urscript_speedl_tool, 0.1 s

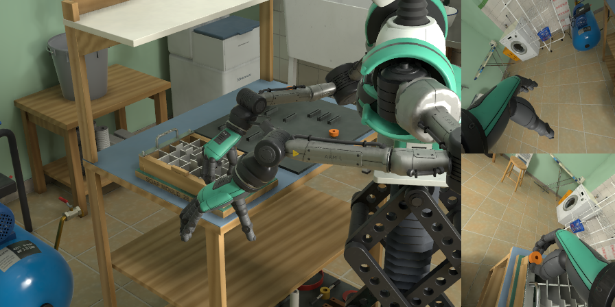R -51 936 1621, 1 100 -1, -86 0 -50, 23, tips 15 28 125, 24 65 125, 7 66 125, -9 40 58, -21 40 53. L -43 764 1135, 0 100 0, 98 0 -22, 96, tips 15 12 123, 21 -106 124, 4 -106 125, -13 -107 122, -28 -104 102. Base. Camera 1833, -1 47 88, 100 3 0

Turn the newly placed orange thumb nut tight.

speedl(in_tool([-0.004, -0.003, -0.003, 0.01, 0.00, 2.21]), a=5) # right
rq_move(235) # right
set_thumb([0.000, 0.000, 0.000]) # right
set_index([0.000, 0.000, 0.000]) # right
set_middle([0.000, 0.000, 0.000]) # right
set_ring([0.000, 0.000, 0.000]) # right
set_little([0.000, 0.000, 0.000]) # right
speedl(in_tool([0.000, 0.000, 0.000, 0.00, 0.00, 0.00]), a=5) # left
rq_move(0) # left
set_thumb([0.000, 0.000, 0.000]) # left
set_index([0.000, 0.000, 0.000]) # left
set_middle([0.000, 0.000, 0.000]) # left
set_ring([0.000, 0.000, 0.000]) # left
set_little([0.000, 0.000, 0.000]) # left
set_base([0.000, 0.000, 0.00])
